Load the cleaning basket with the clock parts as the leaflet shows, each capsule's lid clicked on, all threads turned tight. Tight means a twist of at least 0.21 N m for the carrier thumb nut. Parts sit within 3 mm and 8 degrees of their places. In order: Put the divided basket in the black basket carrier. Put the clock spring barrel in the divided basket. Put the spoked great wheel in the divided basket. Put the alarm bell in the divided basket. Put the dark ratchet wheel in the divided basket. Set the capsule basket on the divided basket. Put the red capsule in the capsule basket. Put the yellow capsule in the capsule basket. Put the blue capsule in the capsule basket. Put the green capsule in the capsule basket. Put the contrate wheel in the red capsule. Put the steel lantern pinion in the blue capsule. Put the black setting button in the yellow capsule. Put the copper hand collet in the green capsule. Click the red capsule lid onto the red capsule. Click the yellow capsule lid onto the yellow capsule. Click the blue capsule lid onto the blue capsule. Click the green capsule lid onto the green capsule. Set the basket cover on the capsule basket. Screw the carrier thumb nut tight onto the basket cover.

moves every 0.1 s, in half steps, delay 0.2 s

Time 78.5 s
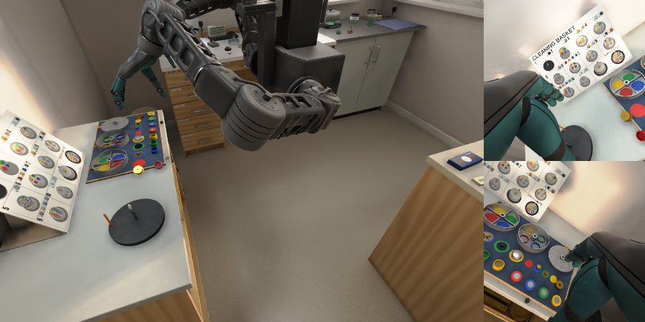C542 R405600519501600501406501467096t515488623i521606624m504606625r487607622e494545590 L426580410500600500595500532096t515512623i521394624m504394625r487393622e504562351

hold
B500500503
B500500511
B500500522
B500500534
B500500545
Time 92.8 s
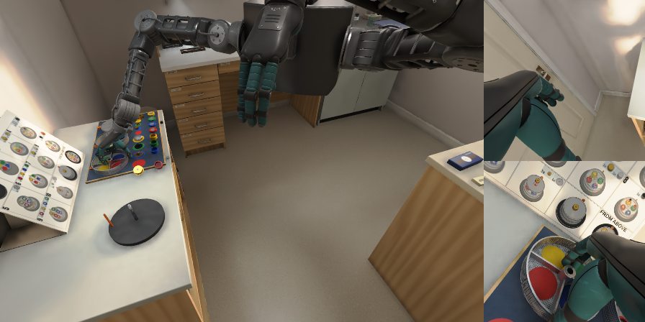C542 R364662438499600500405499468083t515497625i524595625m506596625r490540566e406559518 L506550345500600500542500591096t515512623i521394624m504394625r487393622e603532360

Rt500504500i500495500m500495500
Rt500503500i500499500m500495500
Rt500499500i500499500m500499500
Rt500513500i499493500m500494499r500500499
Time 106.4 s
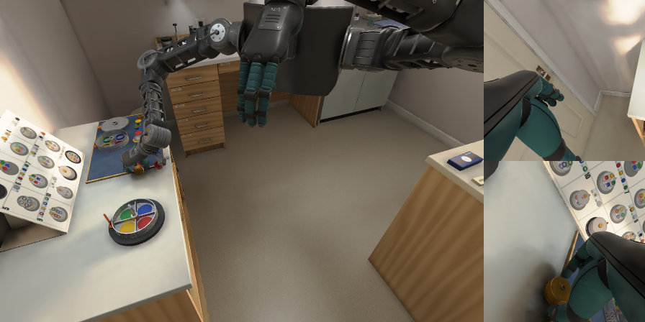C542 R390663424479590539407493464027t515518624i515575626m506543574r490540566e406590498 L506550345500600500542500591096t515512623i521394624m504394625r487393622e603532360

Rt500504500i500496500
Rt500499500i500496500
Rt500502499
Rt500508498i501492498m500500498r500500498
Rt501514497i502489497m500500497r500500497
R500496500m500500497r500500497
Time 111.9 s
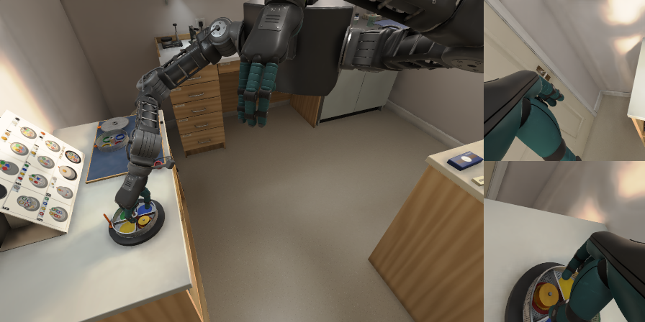C542 R417649361492600503455499410026t514517624i515573625m506544563r490542557e411599471 L506550345500600500542500591096t515512623i521394624m504394625r487393622e603532360

R469468580500508498500i500501500m500500506r500499505
R465498591499512496500
R462516596499514496500r500500502
R460518597500516498500m500500502
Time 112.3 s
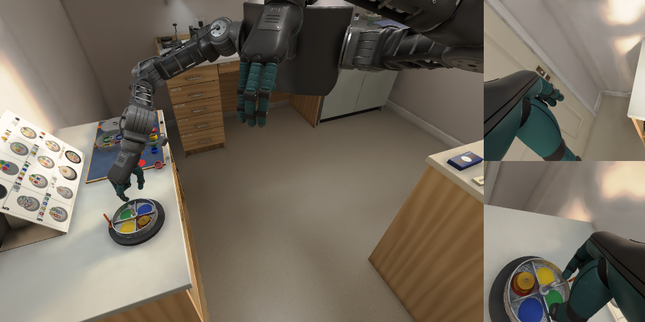C542 R412639374492600503452499412024t515519624i515574625m506544572r490540564e406591481 L506550345500600500542500591096t515512623i521394624m504394625r487393622e603532360

R460518597500518498500m500500501r500500501
R460518597498518499500
R460518597498518499500
R461518598499518496500
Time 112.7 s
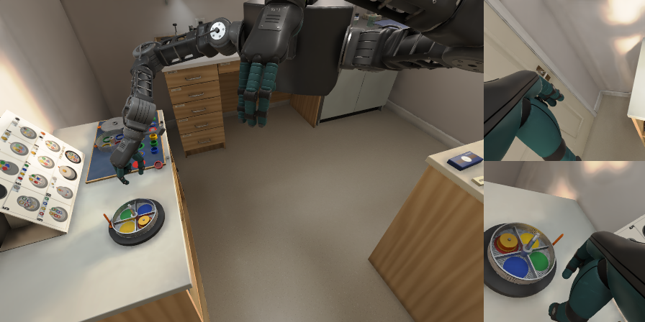C542 R404642394494600502442499419024t515519624i515574625m506543574r490540566e403581500 L506550345500600500542500591096t515512623i521394624m504394625r487393622e603532360

R460518597499520496500
R460518597498520499500
R460520597498518499500
R461518598499518496500
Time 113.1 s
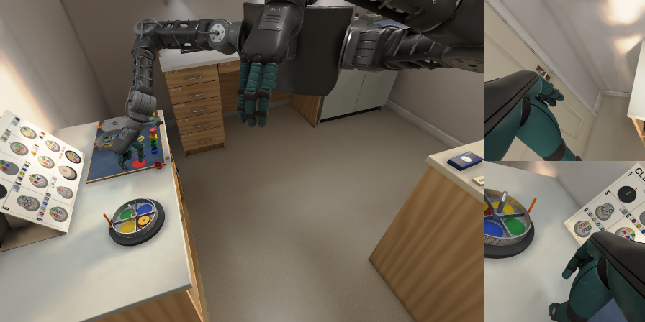C542 R395646415496600501431498428024t515519624i515574625m506543574r490540566e405564515 L506550345500600500542500591096t515512623i521394624m504394625r487393622e603532360

R460518597499518496500
R460518597500516498500e526448531
R463520592498514499500
R467520582498512499500
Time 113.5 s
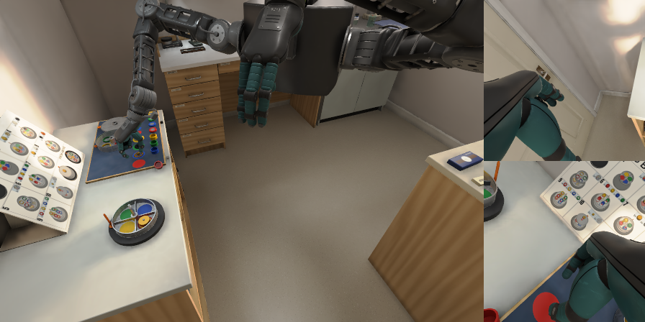C542 R387650435498600500422499437024t515519624i515574625m506543574r490540566e409548522 L506550345500600500542500591096t515512623i521394624m504394625r487393622e603532360

R476524560500508500500
R484528537500504500500
R494520516
hold
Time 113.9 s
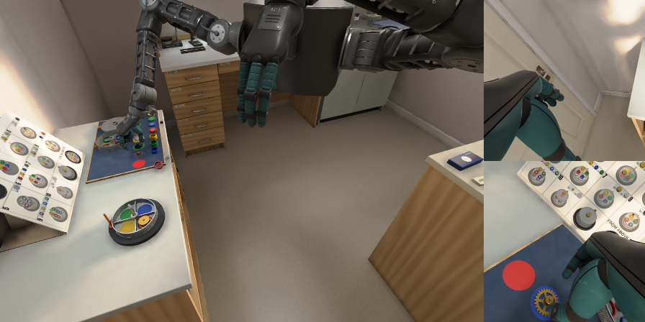C542 R381655451499600500418499443024t515519624i515574625m506543574r490540566e414541527 L506550345500600500542500591096t515512623i521394624m504394625r487393622e603533360

R498500500
hold
R500502500t500504500i500495500
R505514497
R508528492t500504500i500495500
R506530492t500503500i500495500
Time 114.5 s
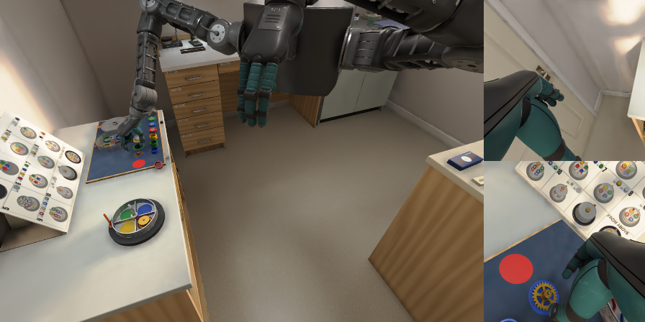C542 R380657452499600499418499443023t515520624i515573625m506543574r490540566e413542527 L506550345500600500542500591096t515512623i521394624m504394625r487393622e603533360

R503526497t500503500i500495500
R502514500t500503500
Rt500503500
Rt500501500i500498499
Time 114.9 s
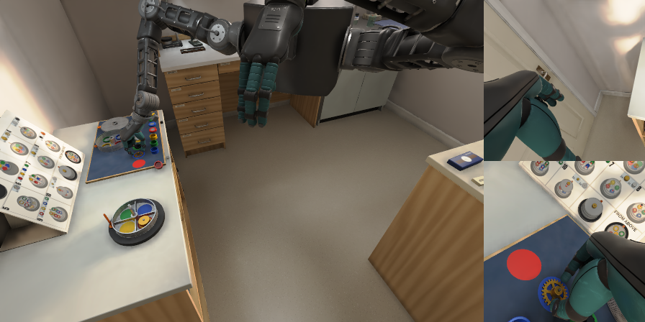C542 R381662451499600499418499443015t515525624i515567625m506543574r490540566e411547526 L506550345500600500542500591096t515512623i521394624m504394625r487393622e603532360

Rt500505499i501493498m500500499r500500498
Rt500501500i500499500m500500501r500500499
Rt500502501i500499501m500500501r500500501
Rt499502501i499500501r500500501
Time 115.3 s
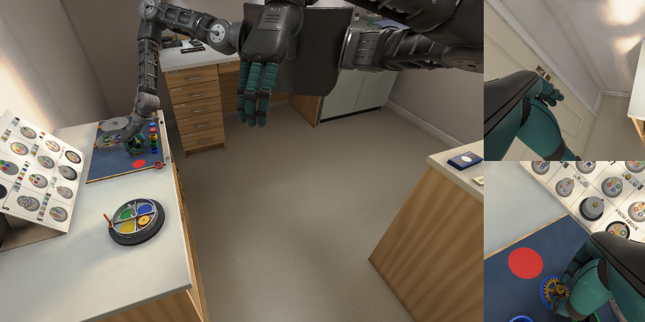C542 R381663451499600499418499443009t516529624i516561624m506543574r490540565e411547526 L506550345500600500542500591096t515512623i521394624m504394625r487393622e603532360

Rt500504500i500497500
Rt500506500i500495500
Rt500501500
hold
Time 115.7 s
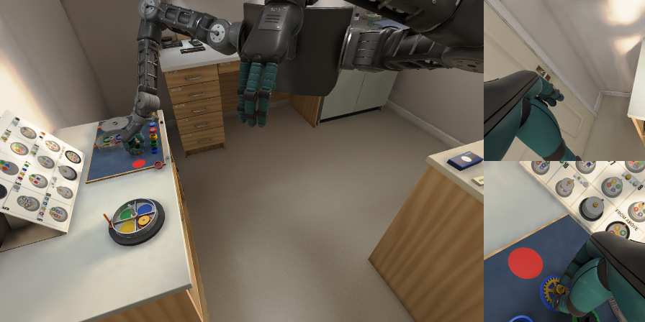C542 R381663451499600499418499443006t515531625i516561625m506543575r490540566e411547526 L506550345500600500542500591096t515512623i521394624m504394625r487393622e603533360

Rt500506498i501496498m500500499
R500502500t500509497i501493497m500500497r500500497
Rt500510497i501492497
R500498500t501510497i501491497m500500497r500500497
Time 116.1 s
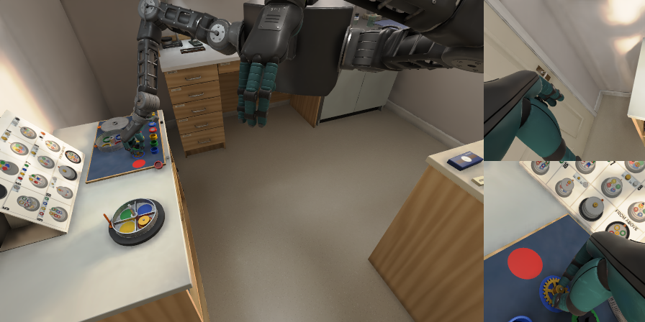C542 R381663451499600499418499443002t515533624i516558625m506544574r490540566e411547526 L506550345500600500542500591096t515512623i521394624m504394625r487393622e603533360

R501478498m500500497r500500497
R504456491500502500500t501505499i501495499m500500497
R514446464500510500500t501504499i501496499m500500497r500500497
R527452434500518500500m500500497r500501498
